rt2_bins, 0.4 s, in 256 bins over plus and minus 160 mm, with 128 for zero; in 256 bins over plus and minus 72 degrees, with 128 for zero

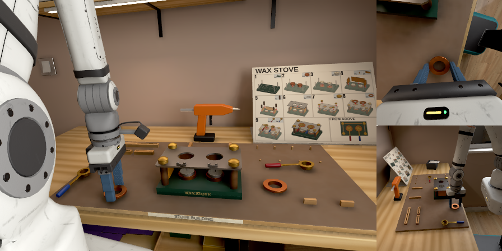R 373 136 31, 0 1 -100, -95 -31 0, 53. Base. Camera -13 -204 329, 90 33 -30, 32 -94 -6

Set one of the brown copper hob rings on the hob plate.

0 132 122 181 127 128 134 155 128 128 128
